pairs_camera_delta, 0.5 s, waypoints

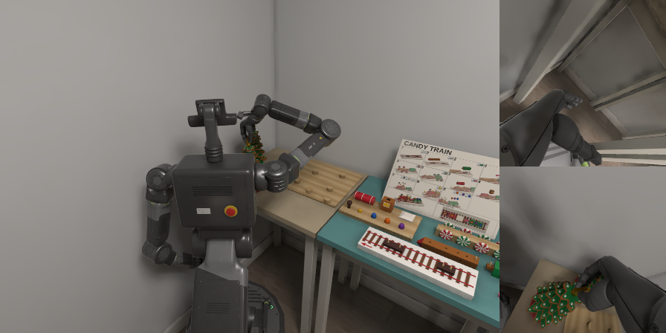R -10 -126 1343, 5 87 50, -57 -38 72, 1, tips 10 38 123, 23 50 124, 6 59 126, -10 43 56, -22 42 51. L -77 510 1508, 95 27 -13, -18 18 -97, 96, tips 15 12 123, 21 -106 124, 4 -106 125, -13 -107 122, -28 -104 102. Base. Camera 1670, -6 -87 -49

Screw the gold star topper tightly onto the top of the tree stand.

R: position x=+3 y=-2 z=+0 rotation rx=-0.6 ry=+0.7 rz=-0.1 grip=+6 thumb thumb_x=+0 thumb_y=-3 thumb_z=+0 index index_x=+1 index_y=+3 index_z=+0 middle middle_x=+1 middle_y=+3 middle_z=+0 ring ring_x=+0 ring_y=-1 ring_z=+0 little little_x=+1 little_y=-2 little_z=+1 | L: position x=+1 y=+0 z=+0 rotation rx=+0.0 ry=+0.0 rz=+0.0 | base forward=+0 left=+0 turn_left=+0.0
